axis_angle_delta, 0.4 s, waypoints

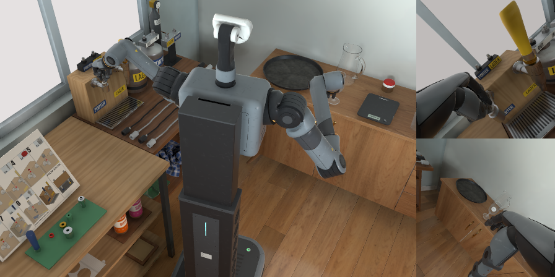R 512 -323 212, 0 0 -100, 100 0 0, 96, tips 17 -13 122, 29 106 123, 6 107 125, -18 107 121. L 305 650 272, 3 15 -99, -35 -92 -15, 0, tips 16 -40 123, 24 -50 123, 6 -58 125, -14 -43 57. Base. Camera -1064 -322 1395, 69 24 -68, 32 -95 -1

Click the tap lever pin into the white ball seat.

right position: 0.0 -0.1 0.0; rotation: 1.00 -0.05 -0.06 0.1
left position: -0.1 -0.1 0.3; rotation: -0.67 -0.74 0.00 0.8; thumb: 0.0 0.1 0.0; index: 0.0 -0.1 0.0; middle: 0.0 -0.1 0.0; ring: 0.0 0.1 0.0
base: -0.1 0.0 0.0
